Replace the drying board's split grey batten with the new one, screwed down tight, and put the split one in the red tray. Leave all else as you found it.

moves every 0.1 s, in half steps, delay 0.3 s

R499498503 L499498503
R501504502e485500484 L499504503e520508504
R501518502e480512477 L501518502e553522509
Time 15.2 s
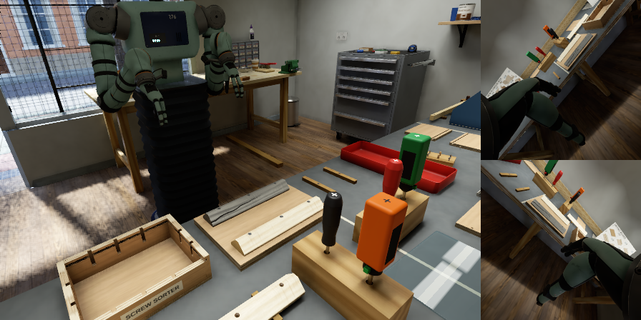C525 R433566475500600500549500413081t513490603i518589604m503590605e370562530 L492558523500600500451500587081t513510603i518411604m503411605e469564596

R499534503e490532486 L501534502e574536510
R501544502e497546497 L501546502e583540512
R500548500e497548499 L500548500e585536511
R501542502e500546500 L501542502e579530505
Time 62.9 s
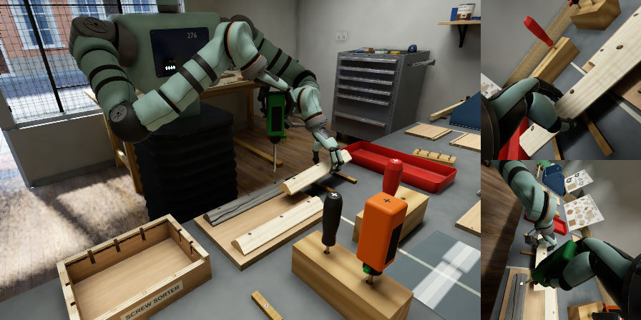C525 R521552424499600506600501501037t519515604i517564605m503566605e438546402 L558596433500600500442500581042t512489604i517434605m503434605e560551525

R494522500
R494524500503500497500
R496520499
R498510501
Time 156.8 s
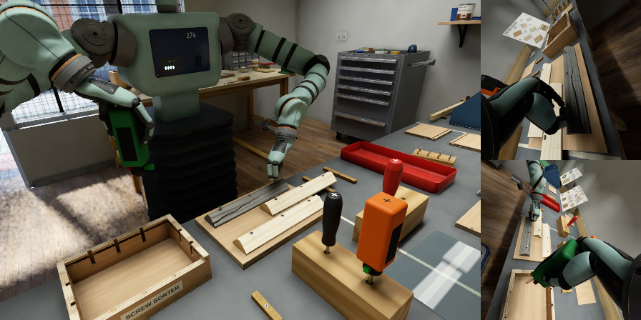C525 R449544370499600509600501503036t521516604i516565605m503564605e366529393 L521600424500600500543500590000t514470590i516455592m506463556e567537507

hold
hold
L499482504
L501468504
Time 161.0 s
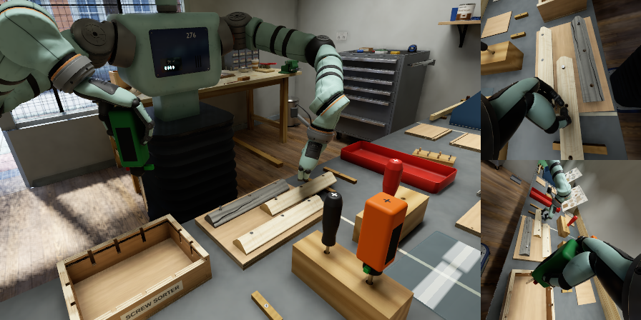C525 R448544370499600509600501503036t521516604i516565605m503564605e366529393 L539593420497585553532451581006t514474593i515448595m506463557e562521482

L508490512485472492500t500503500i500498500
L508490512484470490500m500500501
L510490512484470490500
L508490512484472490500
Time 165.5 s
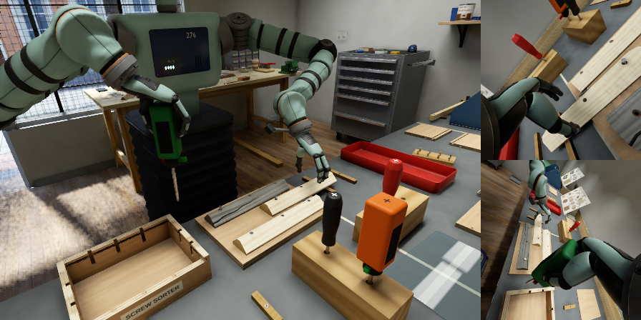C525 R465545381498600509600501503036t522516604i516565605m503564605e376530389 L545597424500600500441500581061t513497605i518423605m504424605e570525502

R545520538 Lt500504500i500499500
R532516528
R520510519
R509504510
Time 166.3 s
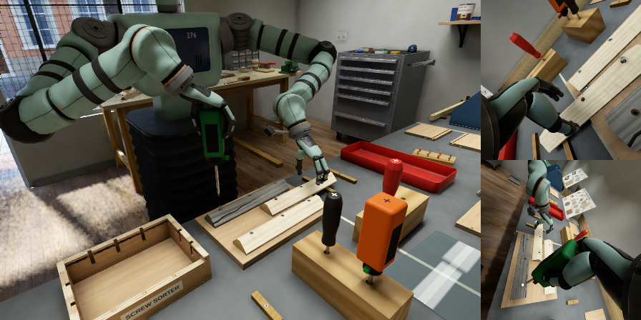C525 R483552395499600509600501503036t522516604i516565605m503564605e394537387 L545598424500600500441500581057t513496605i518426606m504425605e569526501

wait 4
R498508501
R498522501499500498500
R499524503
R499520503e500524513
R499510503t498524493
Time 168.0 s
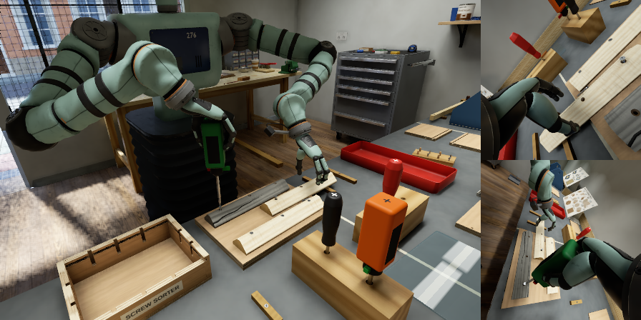C525 R483559394500600509600500503036t521516604i516565605m503564605e393543390 L545598424500600500441500581057t513496605i518426606m504425605e569526501

R498512501
R498512501
hold
Rt495524493
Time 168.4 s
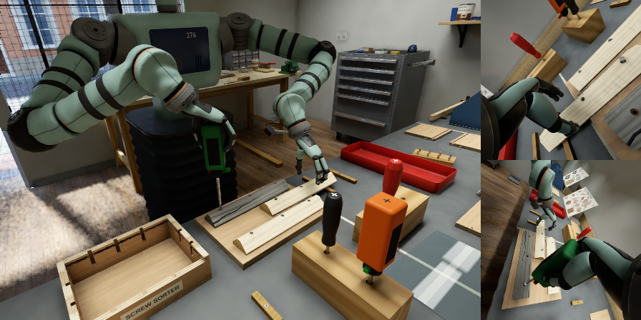C525 R483560395500600509600499503036t521516604i516564605m503564605e392544391 L545598424500600500441500581057t513496605i518426606m504425605e569526501

hold
R498504501
R496500501
R498496501
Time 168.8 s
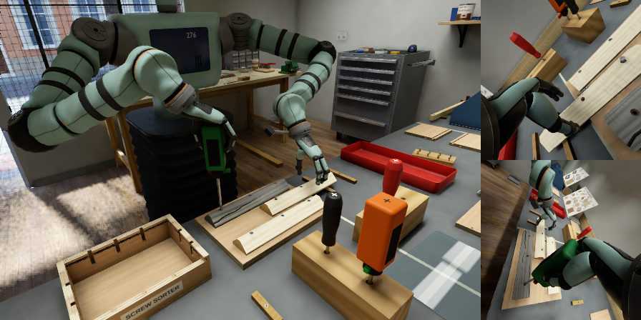C525 R483561395500600509600499503036t521516604i516564605m503564605e392544391 L545598424500600500441500581057t513496605i518426606m504425605e569526501

R498496501
hold
hold
hold
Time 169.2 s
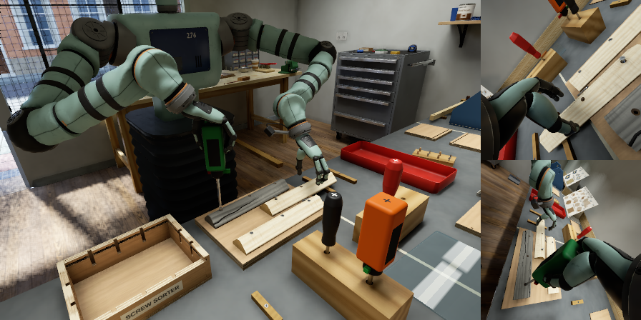C525 R483560394500600509600500503036t519516604i516564605m503565605e392544391 L545598424500600500441500581057t513496605i518426606m504425605e569526501

R499494503
Rt499524493
R499492503
hold
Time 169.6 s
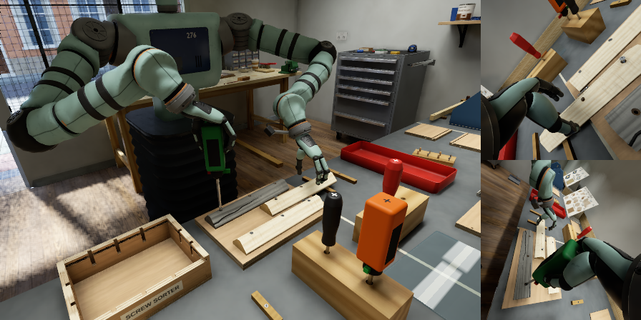C525 R483560395500600509600500503036t519516604i516564605m503565605e392544391 L545598424500600500441500581057t513496605i518426606m504425605e569526501

R499490503
R499490503
R499490503
R499490503t500525493
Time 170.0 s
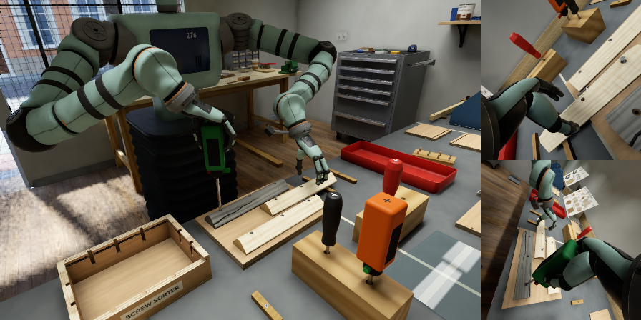C525 R483560395500600509600500503036t519516604i516564605m503565605e392543390 L545598424500600500441500581057t513496605i518426606m504425605e569526501

hold
hold
hold
R501492502 Lm500501500
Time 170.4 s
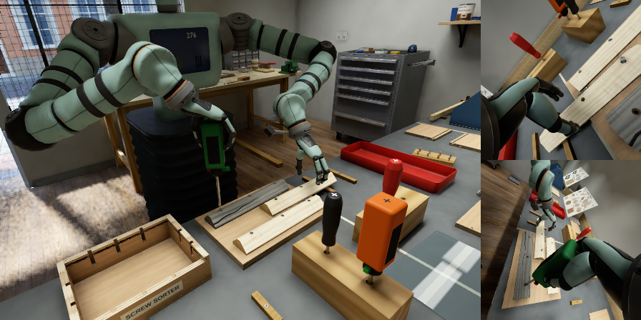C525 R483559395500600509600500503036t519516604i516564605m503565605e392543390 L545598424500600500441500581057t513496605i518426606m504425605e569526501

R501490502 Lt500492500i500504500m500503500
R499490503t501525493 Lt500499500i500500499m500501500
R499488503 Lt500491500i500506500m500504500
R499486503 Lt500503500i500499500m500499500
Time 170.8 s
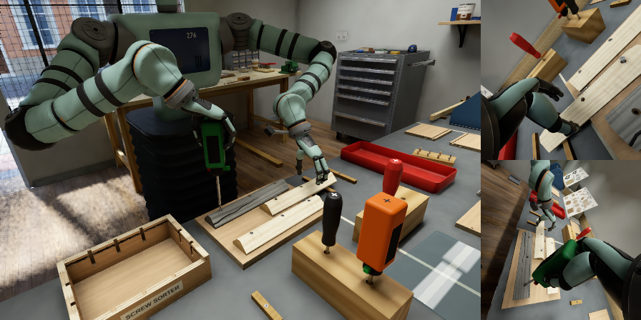C525 R483558395500600509600500503036t520516604i516564605m503565605e393542390 L545598424500600500441500581057t513495605i518426606m504425605e569526501

R499484503 L498500501m500499500
R499482503 L498510501i500497500
R499478503 L499522503
R499468503 L499530503
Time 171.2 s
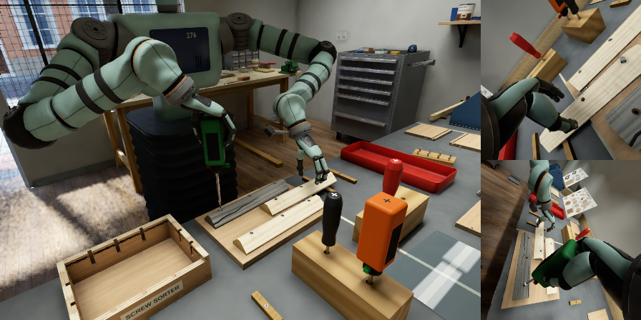C525 R483556395500600509600500503036t521516604i516564605m503564605e393541389 L545598423500600500441500581052t513492605i518428606m504427605e569526501

R504460505 L499532503
R529464514e541484489 L499526503
R556472525e567492492 L499520503
R576482535e583494497 L499510503
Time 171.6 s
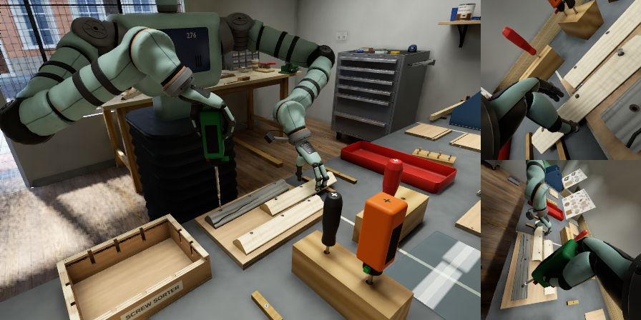C525 R484550395500600509600500503036t521516604i516564605m503564605e394537387 L545605423500600500441500581055t513494605i518427605m504426605e568530501

R585490539
R588494540
R588494540
R588494540
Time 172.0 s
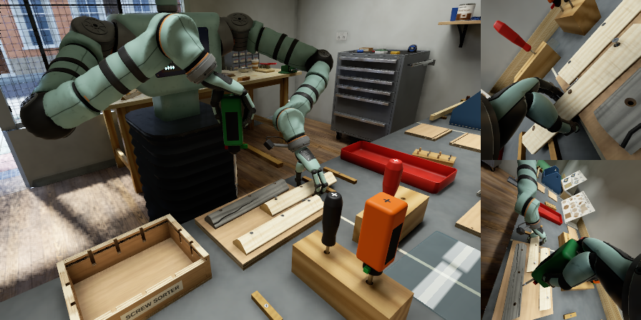C525 R499547401499600509600500503036t521516604i516564605m503564605e411535386 L545608423500600500441500581055t513494605i518427605m504426605e567532501

R585494539e587496530
R583494537e582496533
R578494536e575490533
R566494532
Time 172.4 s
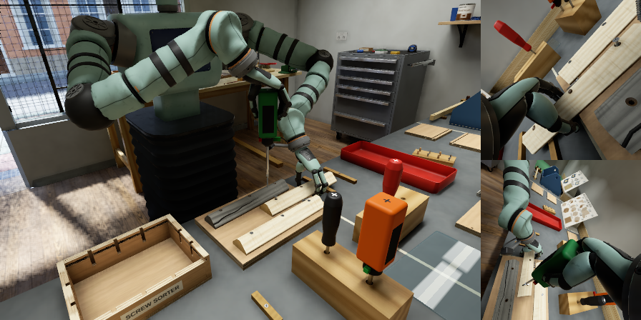C525 R519547409499600509600501504036t521516604i516564605m503564605e430533390 L545608424500600500441500581055t513494605i518427605m504426605e567532501

R554494525 L498496501
R538494520
R523496512
R510496505
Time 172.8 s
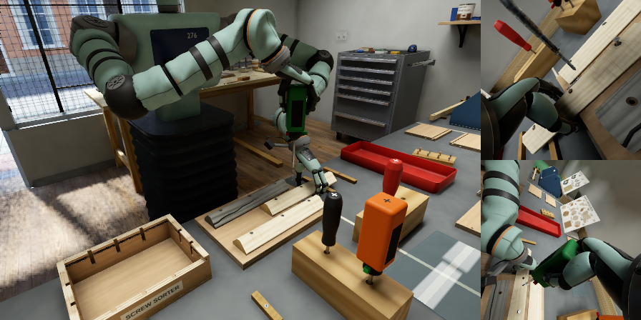C525 R535547416499600509600501504036t521516604i516564605m503564605e445530397 L545608424500600500441500581055t513494605i518427605m504426605e567532501

hold
R496494501
hold
hold
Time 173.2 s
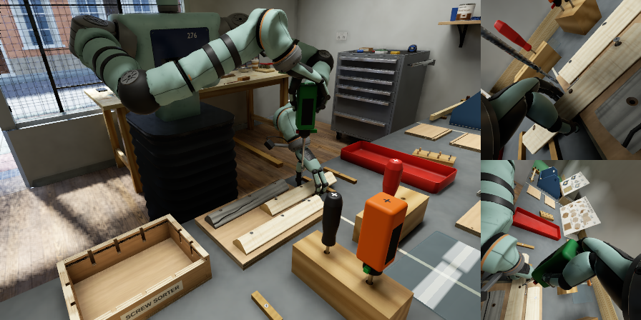C525 R538547417499600509600500503036t521516604i516564605m503564605e448529399 L545608424500600500441500581055t513494605i518427605m504426605e567532501

hold
R496494499
L496496499
R494494500
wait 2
R498496501498500501500
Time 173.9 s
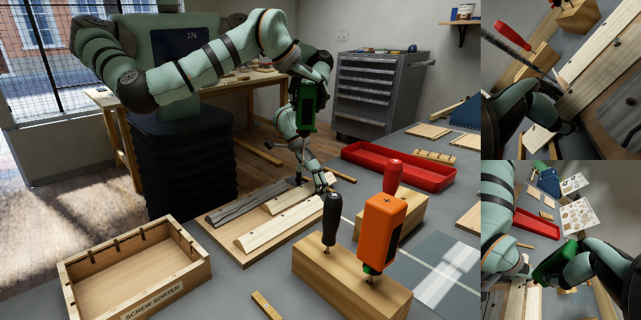C525 R538547417500600509600500503036t521516604i516564605m503564605e447529398 L545608423500600500441500581055t513494605i518427605m504426605e567532500

hold
hold
R496494501
hold
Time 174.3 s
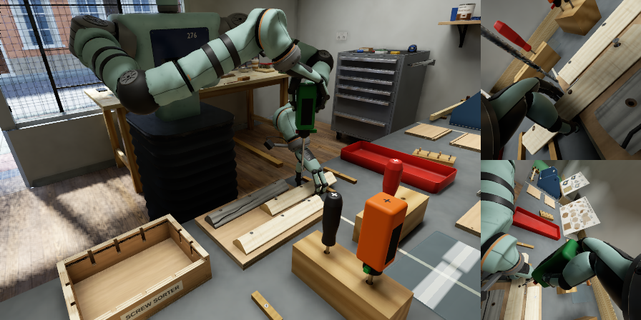C525 R538547417499600508600500503036t521516604i516564605m503564605e448529398 L545608423500600500441500581055t513494605i518427605m504426605e567532500

hold
R496506501502500499500 Lt500497500i500504500m500505500
R496518501504502499500 L498498501
R496520501 Li500504500m500505500
R496518501 L496496501t500498500i500503500m500503500
R496516501 L496494501t500497500
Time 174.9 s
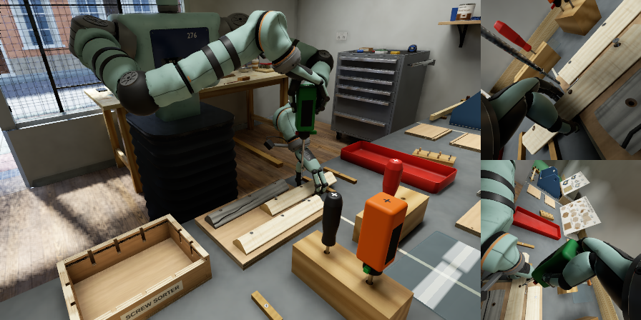C525 R538549417500600509600500503036t521516604i516564605m503564605e447531399 L545608423500600500441500581051t513493605i518429605m504430605e567532500

R497514503 Li500502500
R497518503 L498496501t500501500i500501500
R496522501 Lt500491499i500507499m500504499
R496518501 Lt501480497i500514498m500507498
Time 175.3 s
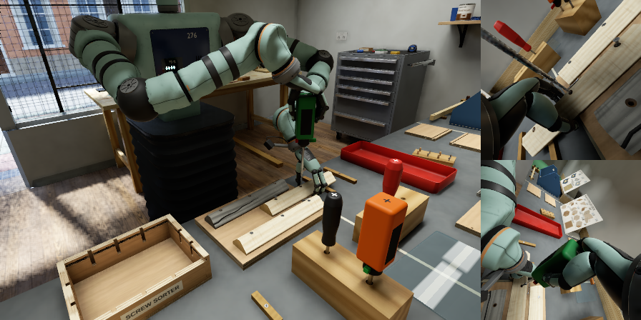C525 R538554417500600510600500502036t521516604i516564605m503564605e446533399 L544608423500600500441500581047t513491605i518432606m504432605e567532500

R496510499t501524493 Lt502474495i499517497m500509498
R491502497 Lt501480497i499513498m500507499
R485496492 Lt501484497i500511498m500507499
R483492493 Lt501488498i500508499m500506499
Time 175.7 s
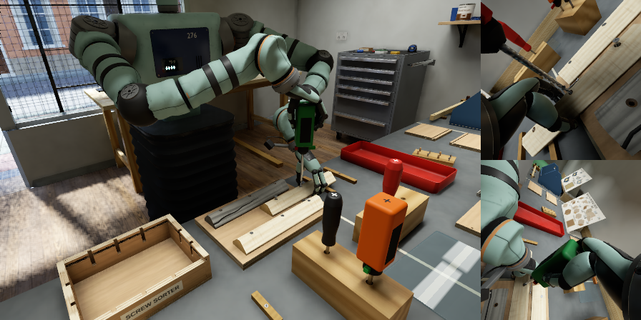C525 R538559417500600509600500503036t521516604i516564605m503564605e445536400 L545608423500600500441500581043t513489605i518434605m504433605e567532500

R483486493 Lt500491499i500506499m500504499
R485478492 Lt500493500i500504500m500503500
R485472492 Lt499495500i500503500m500502500
R477472493 Lt500496500i500502500
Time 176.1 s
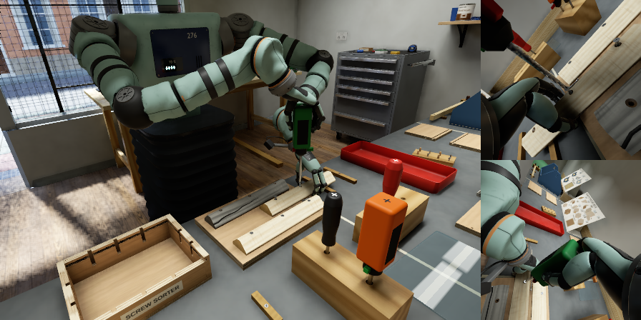C525 R536559416501600510600499502036t523517604i517565605m503564605e443537399 L544608423500600500441500581043t513490604i518434605m504434605e567532500

R464476490t498524493 Lt500496500m500502500
R440486487 Lt500497500i500502500
R421494487e437520478
R410498488 Lt500496500
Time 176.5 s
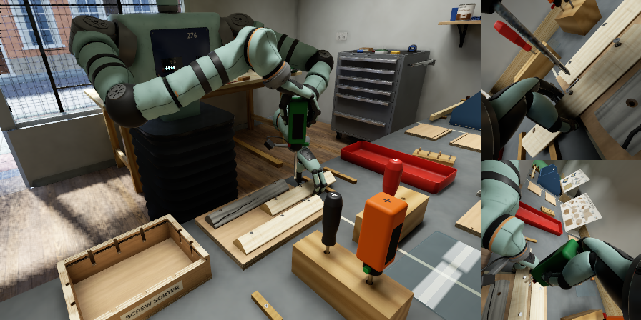C525 R530554413500600509600500502035t523516604i517565605m503564605e439535395 L545608423500600500441500581045t513491605i518434605m504434605e567532500

R411498490 Lt500491499i500504499m500503499
R424498492 Lt500490499i500505499
R439500494 Lt500490499
R455498495 Lt500493500i500504500
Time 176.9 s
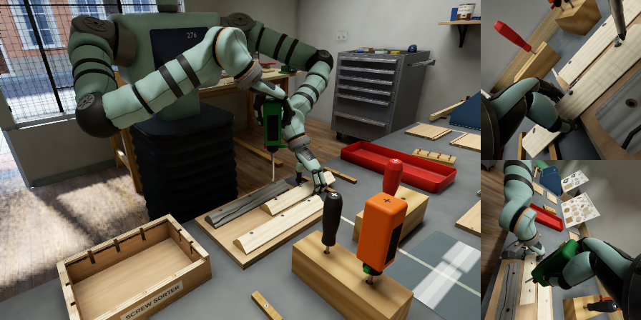C525 R512554411501600509600499502036t523516604i517565605m503564605e423539390 L544608423500600500441500581045t513491605i518434605m504434606e567532500

R470496497t497523493 Lt500495500i500503500
R483496499 Lt500496500m500502500
Lt500496500i500502500
R499496503
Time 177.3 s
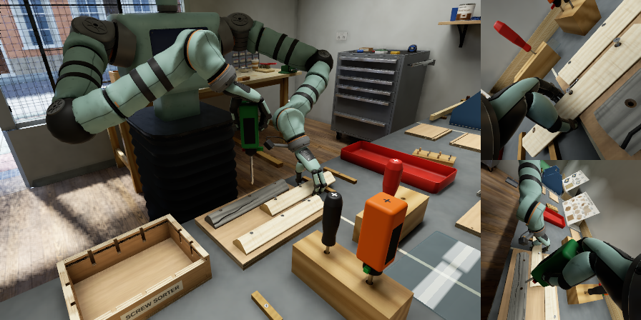C525 R503554409501600509600499502036t523516604i517565605m503564605e414539389 L544608423500600500441500581044t513491605i518434605m504434605e567532500

hold
Lt500494500i499503500
Lt500492499i499504499m500503499
Lt500490499i500506499m500504499
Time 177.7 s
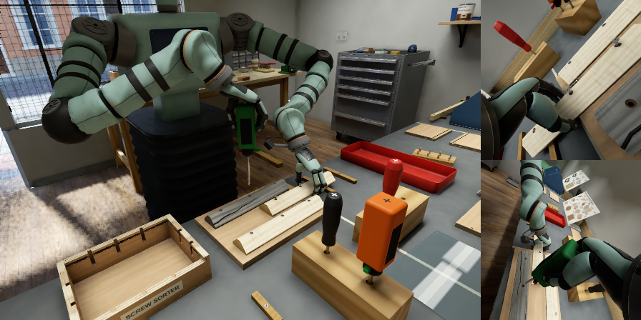C525 R502554409500600509600500503036t521516604i517565605m503564605e413539388 L544608423500600500441500581045t513491605i518434605m503434606e567532500

R499496503 Lt500492499i500505499
Lt500494500i500504500m500503500
Lt500495500i500503500m500502500
Lt500496500i500502500
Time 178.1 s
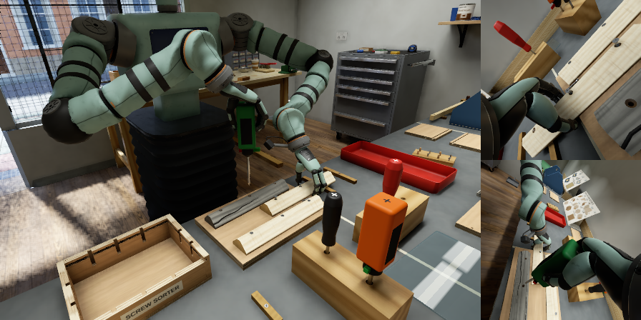C525 R502554409500600510600500503036t521516604i517565605m503564605e413539388 L544608423500600500441500581044t513491605i518434605m503434605e567532500

Lt500497500
Li500502500
hold
Lt500493500i500503500
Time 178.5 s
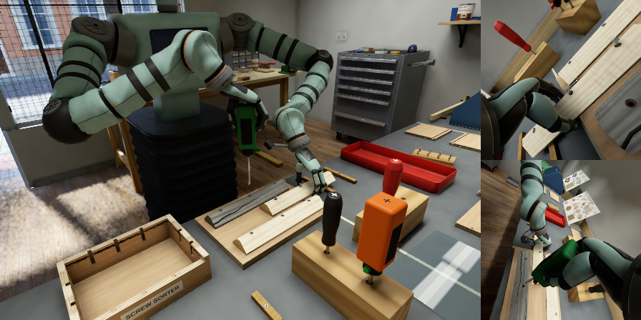C525 R502554409500600510600500503036t521516604i517565605m503564605e413539388 L544608423500600500441500581045t513491605i518434605m503434606e567532500

Lt500490499i500505499m500503499
hold
Lt500492499
Lt500494500i500504500
Lt500495500i500503500
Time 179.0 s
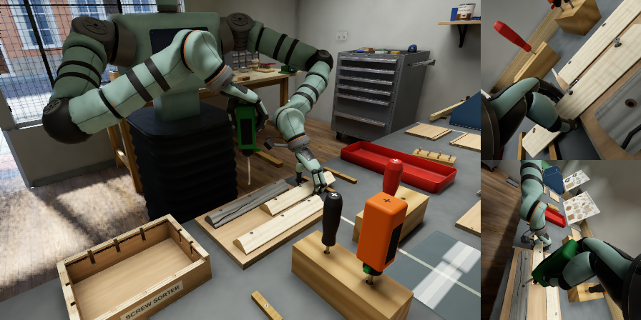C525 R502554409500600510600500503036t521516604i517565605m503564605e413539388 L544608423500600500441500581044t513491605i518434605m503434605e567532500

Lt500496500i500502500m500502500
Lt500496500
hold
hold
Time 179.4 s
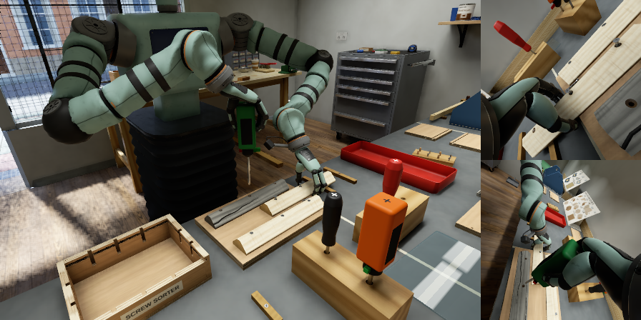C525 R502554409500600510600500503036t521516604i517565605m503564605e413539388 L544608423500600500441500581045t513491605i518434605m503434605e567532500

R500508500500498500500 Lt501488499i500507499m500505499
R499520498498498501500 L499498503t501478496i499513498m500508498
R499522498 Lt502469492i499519496m500511497
R498518501 L498496501
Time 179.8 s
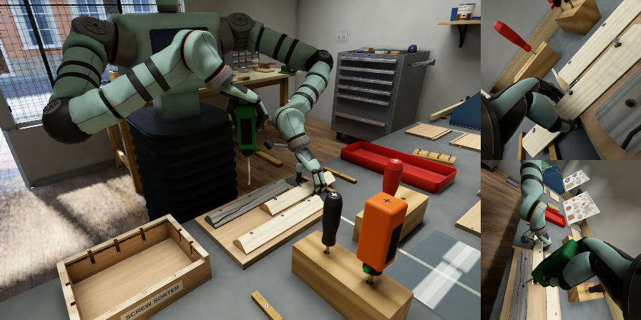C525 R502555409500600509600500503036t521516604i517565605m503564605e413539388 L544608423500600500441500581045t513491605i518434605m503434606e567532500

R498510501e500514508 Lt502470492i500519496m501512497
hold
Li500520496
hold
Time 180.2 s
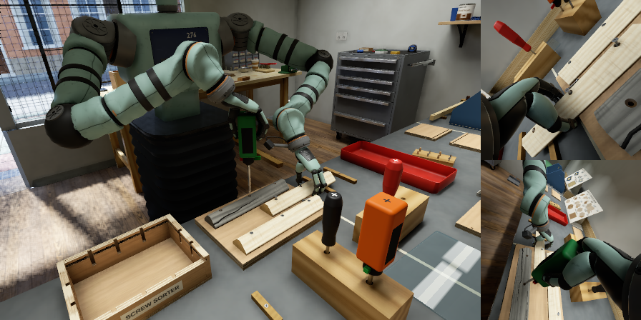C525 R502560409499600509600500503036t521516604i517565605m503564605e412542390 L544608423500600500441500581042t513489604i517435605m503434605e567532500

hold
hold
hold
hold
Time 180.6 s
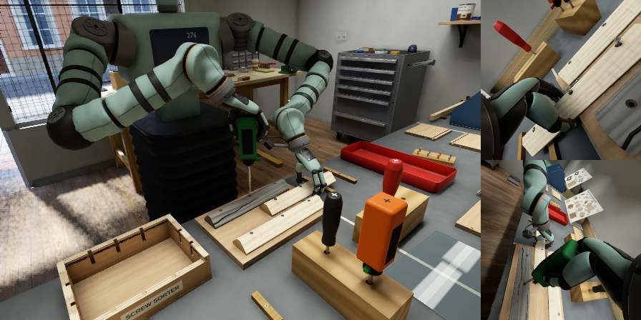C525 R502561408499600509600500503036t521516604i517565605m503564605e412544391 L544608423500600500441500581042t513489604i518435605m504434605e567532500

hold
hold
hold
R496500501
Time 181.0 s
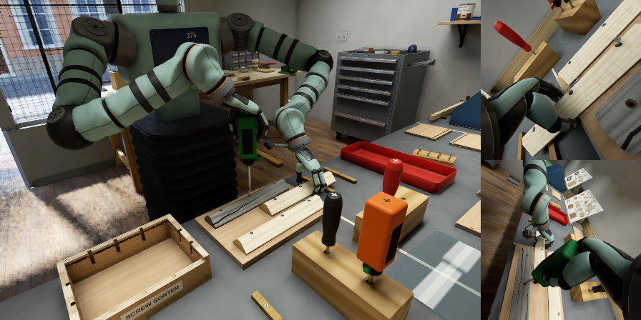C525 R502560408499600509600500503036t521516604i517565605m503564605e412544391 L544608423500600500441500581042t513489604i518435605m504434605e567532500

R496504501
R496506501
R499508503
hold
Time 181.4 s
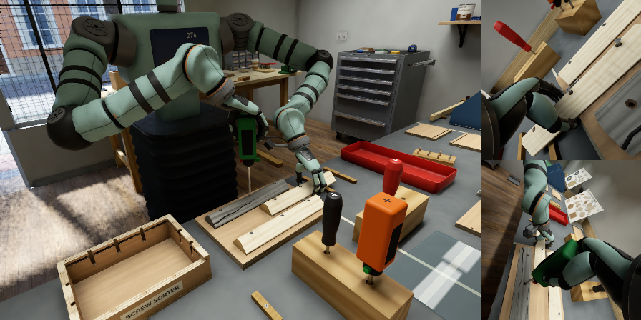C525 R502561408499600509600500503036t521516604i517565605m503564605e412544391 L544608423500600500441500581042t513489604i518435605m504434605e567532500

L499496503
hold
Lt503470493
hold
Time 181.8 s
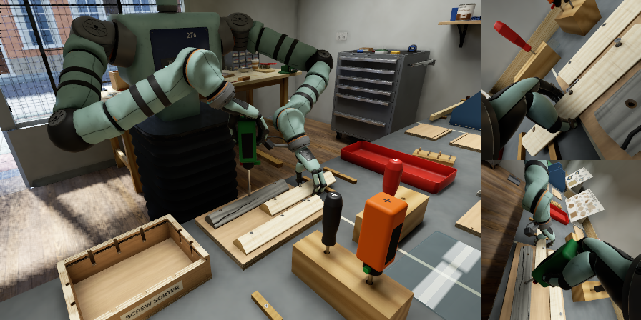C525 R502563409499600509600500503036t521516604i516564605m503564605e411545391 L544608423500600500441500581042t513489604i518435605m504434605e567532500

hold
hold
L499480504
R497496499 L498462507
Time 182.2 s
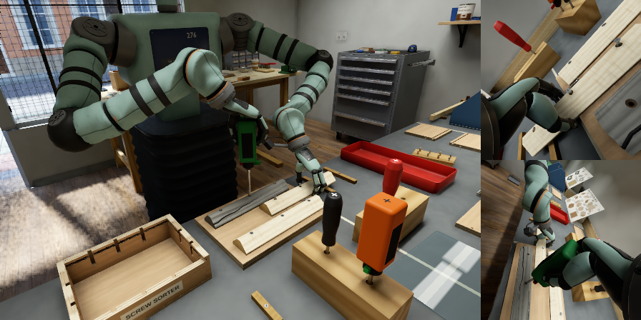C525 R502563408499600509600500503036t521516604i516564605m503564605e411545391 L544608423500600500441500581042t513489604i518435605m504435605e567532500

R498496488 L499446509e514464504
R501496475 L498438513
R500496465 L487448531
R501496462 L476466549
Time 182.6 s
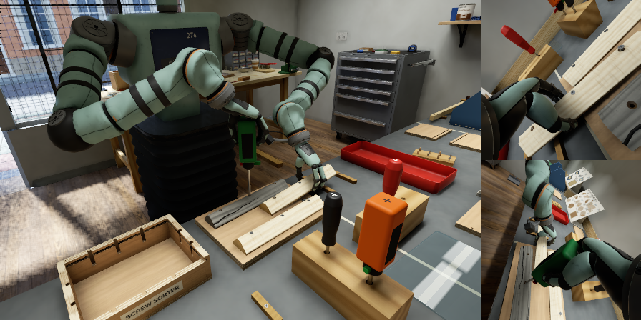C525 R502563408499600509600500503036t522516604i517565605m503564605e411545391 L544603424500600500441500581042t513490605i518435605m504435605e568530501

R501496462498500501500 L472482553502500499500
R501496462 L475492548
R501496462 L482496537
R501496462 L487498525
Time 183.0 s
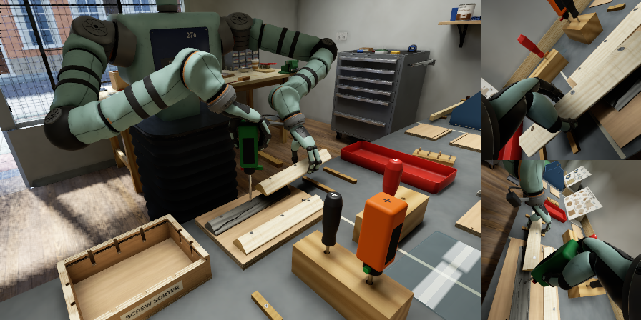C525 R503563399499600509600501504036t522516604i517565605m503564605e411543390 L541593433500600500441500581042t513490605i518435605m504435605e571524507

R498496467
R499496477 L497498503500498500500
R498496488
hold
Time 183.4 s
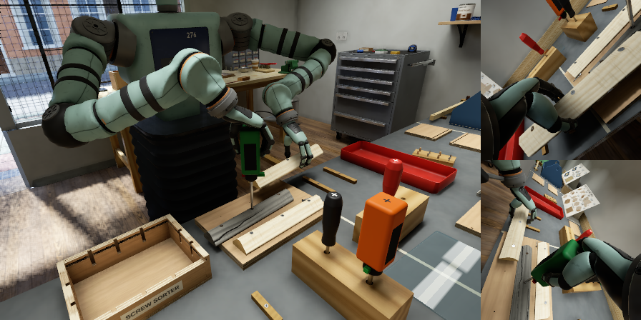C525 R503563391499600509600501504036t522516604i517565605m503564605e411542389 L538593439500600500441500581042t513490605i518435605m504435605e572525510

R499490503
R499482503
R498470501e507492496
R494460502 Le503492495
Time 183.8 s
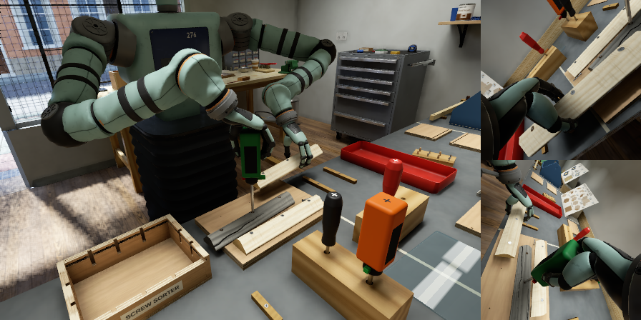C525 R503563389499600509600501503036t522516604i517565605m503564605e411541389 L538593439500600500440500580042t513490605i518435605m504435605e572525510

R478454503 Lt504469492
R457452503
R438458502
R429466501
